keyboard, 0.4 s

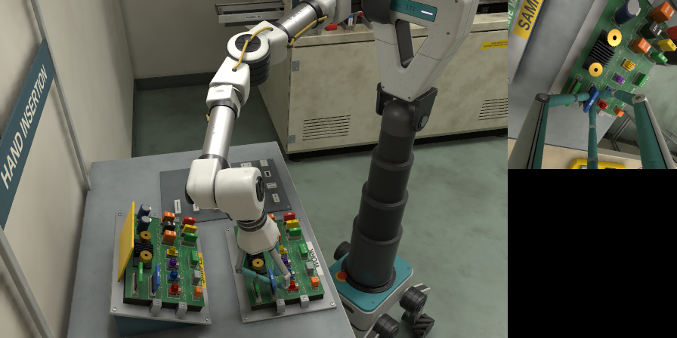R 38 832 670, 22 97 8, 95 -23 19, 21, tips 0 -13 195, 16 10 199, -16 10 199. Base. Camera 892, 0 61 79, 100 1 0

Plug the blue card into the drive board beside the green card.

> z14 thumb 0 -7 5 index -1 -1 0
